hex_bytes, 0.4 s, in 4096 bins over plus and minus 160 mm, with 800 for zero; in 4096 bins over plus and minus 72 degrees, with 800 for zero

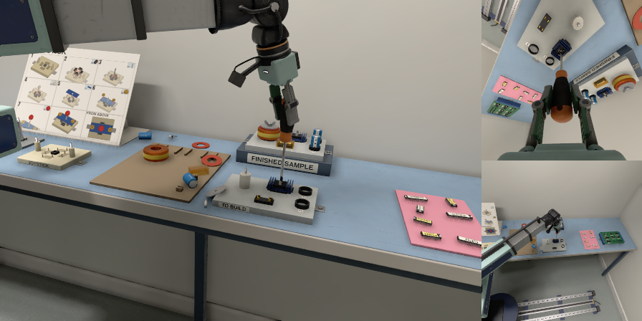R 110 189 741, 30 94 17, -49 0 87, 32. Base. Camera 388, 2 38 93, 100 -6 0

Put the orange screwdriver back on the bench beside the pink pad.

7366E187F72C770B2CC39800800800
